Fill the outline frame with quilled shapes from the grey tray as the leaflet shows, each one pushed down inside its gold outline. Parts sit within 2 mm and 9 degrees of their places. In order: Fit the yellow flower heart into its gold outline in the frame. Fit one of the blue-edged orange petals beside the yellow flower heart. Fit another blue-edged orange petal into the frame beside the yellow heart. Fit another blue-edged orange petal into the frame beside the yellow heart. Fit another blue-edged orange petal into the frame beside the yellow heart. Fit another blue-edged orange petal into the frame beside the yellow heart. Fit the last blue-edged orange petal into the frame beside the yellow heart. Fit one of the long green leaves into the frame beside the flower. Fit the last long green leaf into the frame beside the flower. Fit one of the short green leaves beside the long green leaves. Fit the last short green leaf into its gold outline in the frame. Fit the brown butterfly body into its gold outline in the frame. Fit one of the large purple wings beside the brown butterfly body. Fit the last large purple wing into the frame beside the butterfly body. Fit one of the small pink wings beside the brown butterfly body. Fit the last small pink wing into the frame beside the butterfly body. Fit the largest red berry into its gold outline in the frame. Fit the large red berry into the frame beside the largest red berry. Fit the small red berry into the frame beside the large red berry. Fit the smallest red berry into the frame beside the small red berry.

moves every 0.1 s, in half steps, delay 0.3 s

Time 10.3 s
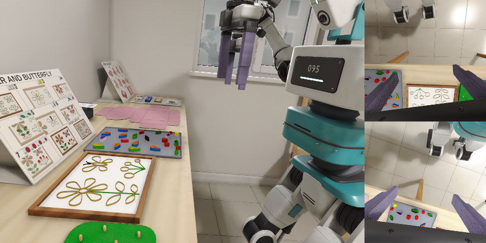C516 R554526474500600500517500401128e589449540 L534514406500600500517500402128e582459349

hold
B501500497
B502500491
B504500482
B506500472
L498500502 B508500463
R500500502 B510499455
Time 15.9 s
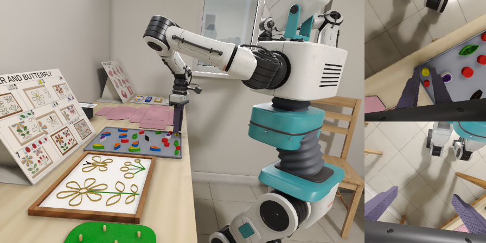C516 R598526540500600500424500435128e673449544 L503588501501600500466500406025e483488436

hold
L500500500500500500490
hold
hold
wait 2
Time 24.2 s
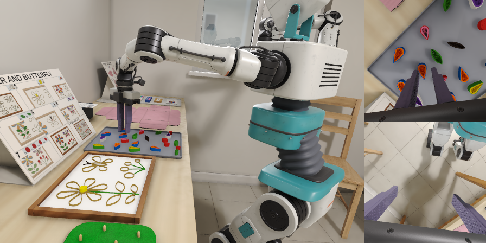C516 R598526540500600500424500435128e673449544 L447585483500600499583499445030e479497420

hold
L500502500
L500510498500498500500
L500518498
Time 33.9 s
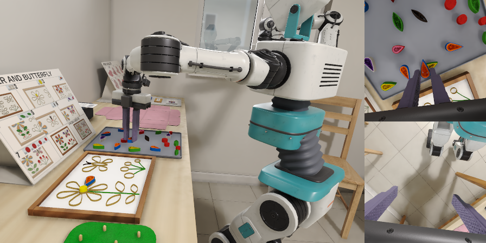C516 R598526540500600500424500435128e673449544 L459579443500600501596501472022e492504375

L479496388498488500500e556544448
L479498386498488500500
L479502388498488500500
L481504385498490500500
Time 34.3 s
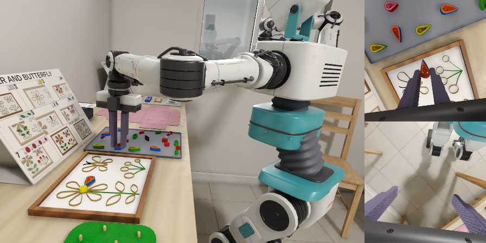C516 R598526540500600500424500435128e673449544 L454577418500600501598500480022e504513361

L479506388498490500500
L479508388498488500500e528516484
L480512390498488500495e523516489
L481516402498490500500e517508492
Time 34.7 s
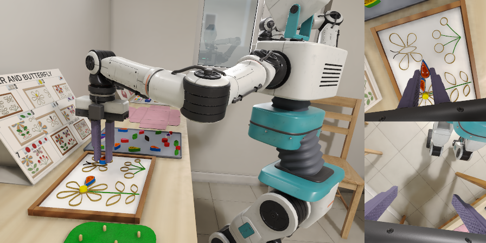C516 R598526540500600500424500435128e673449544 L450578393500600501599500488022e514518354

L483518419498490500500e509500495
L489516443496492501500e504498497
L493514465e502502500
L496510482
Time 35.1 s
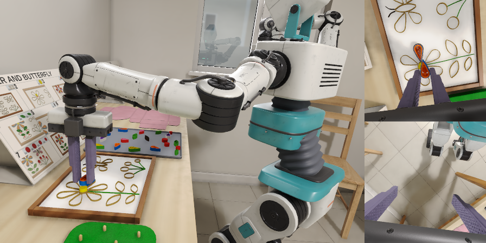C516 R598526540500600500424500435128e673449544 L446581371501600501600499497022e518521352

L497504494500498500500
hold
hold
L500508500500504500500
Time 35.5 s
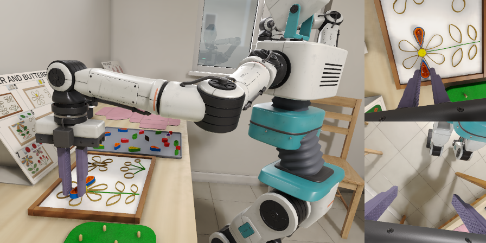C516 R598526540500600500424500435128e673449544 L445583366500600500600500499022e518521352

L500514500500508500500
L500516500
L498514500
L500514500
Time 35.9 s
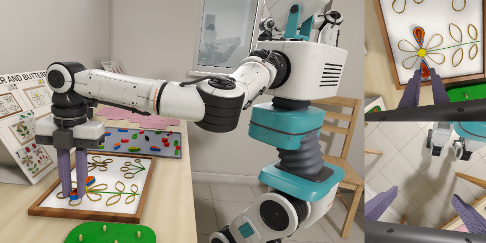C516 R598526540500600500424500435128e673449544 L445585366501600500600499496022e518521352

L500512500
L500508500
hold
hold
